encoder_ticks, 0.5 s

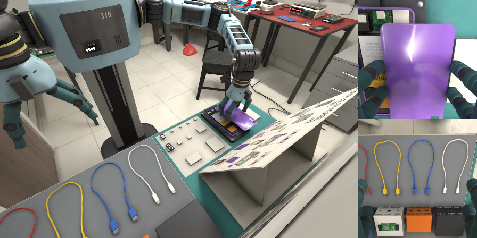R joints 122 46 -103 98 -67 98 141, 464 -198 1046, 0 0 -100, 0 100 0, 112, tips 19 -66 131, 19 66 131, -19 66 131, -19 -66 131. L joints 72 62 -81 93 -99 83 121, 493 336 807, 0 1 -100, -1 100 1, 72, tips 19 44 131, 19 -45 131, -19 -45 131, -19 44 131. Torso joints 623. Base. Camera 809 -123 1297, -59 37 -71, 56 83 -3
3435,2573,879,3163,1286,3159,3651,112,19,-66,131,19,66,131,-19,66,131,-19,-66,131,2867,2754,1125,3106,920,2996,3428,72,19,44,131,19,-45,131,-19,-45,131,-19,44,131,623,0,0,2048

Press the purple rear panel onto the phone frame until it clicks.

3435,2574,879,3163,1286,3158,3651,112,19,-66,131,19,66,131,-19,66,131,-19,-66,131,2863,2739,1124,3112,914,2996,3443,57,19,41,131,19,-39,131,-19,-40,131,-19,39,131,623,0,0,2048
